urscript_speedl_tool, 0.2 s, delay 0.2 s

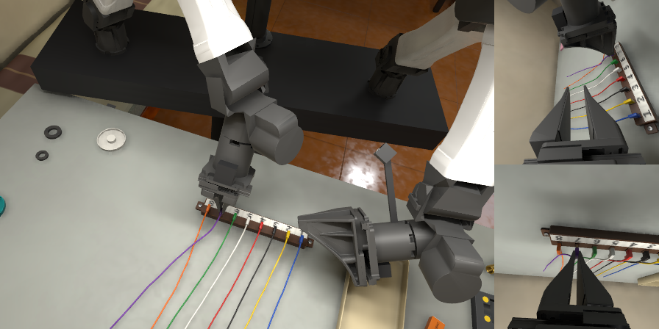R 22 564 286, -17 82 -55, 95 0 -30, 4. L 144 476 223, -95 30 -3, 20 73 66, 20. Camera 601, 10 83 56, 99 -11 0

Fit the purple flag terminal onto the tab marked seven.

speedl(in_tool([0.004, 0.000, 0.001, -0.01, -0.17, 0.01]), a=5) # right
rq_move(255) # right
speedl(in_tool([0.000, 0.000, 0.000, 0.00, 0.00, 0.00]), a=5) # left
rq_move(187) # left
